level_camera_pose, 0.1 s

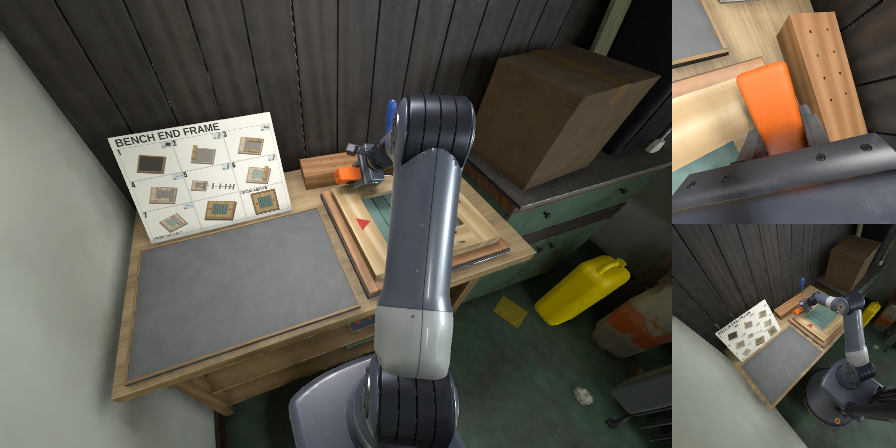R 58 588 712, -43 81 40, -17 -51 84, 42. Base. Head -20 49. Camera 679, 0 75 66, 100 0 0
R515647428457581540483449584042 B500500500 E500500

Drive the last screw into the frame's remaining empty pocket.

R515646429457580542485447584032 E501499
